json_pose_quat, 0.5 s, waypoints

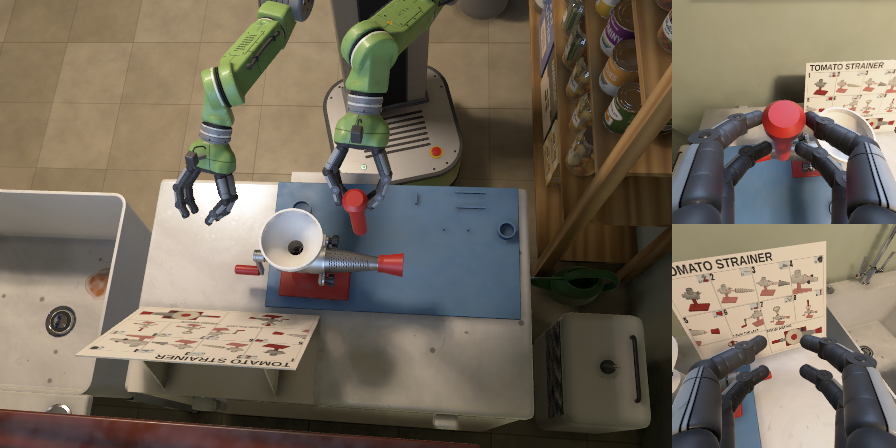R 575 -483 267, 71 -41 -58, -50 -87 0, 34, tips 19 -25 146, 18 25 147, -18 25 146, -18 -25 147. L 653 -179 376, 77 -27 -58, -34 -94 0, 39, tips 19 27 147, 18 -28 147, -18 -21 145, -18 20 145. Base. Camera 1088 -184 1424, -35 -3 -94, 17 98 -10
{"right": {"position": [0.575, -0.483, 0.267], "rotation": [0.121, 0.857, -0.229, 0.444], "gripper": 0.034, "thumb": [0.019, -0.025, 0.146], "index": [0.018, 0.025, 0.147], "middle": [-0.018, 0.025, 0.146], "ring": [-0.018, -0.025, 0.147]}, "left": {"position": [0.653, -0.179, 0.376], "rotation": [0.077, 0.876, -0.155, 0.451], "gripper": 0.039, "thumb": [0.019, 0.027, 0.147], "index": [0.018, -0.028, 0.147], "middle": [-0.018, -0.021, 0.145], "ring": [-0.018, 0.020, 0.145]}, "base": [0.000, 0.000, 0.000]}

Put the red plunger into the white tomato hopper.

{"right": {"position": [0.575, -0.484, 0.267], "rotation": [0.121, 0.857, -0.229, 0.445], "gripper": 0.033, "middle": [-0.018, 0.026, 0.146], "ring": [-0.018, -0.025, 0.146]}, "left": {"position": [0.656, -0.300, 0.414], "rotation": [0.114, 0.859, -0.226, 0.445], "gripper": 0.024, "thumb": [0.019, 0.018, 0.145], "index": [0.018, -0.016, 0.144], "middle": [-0.018, -0.017, 0.145], "ring": [-0.018, 0.017, 0.145]}}
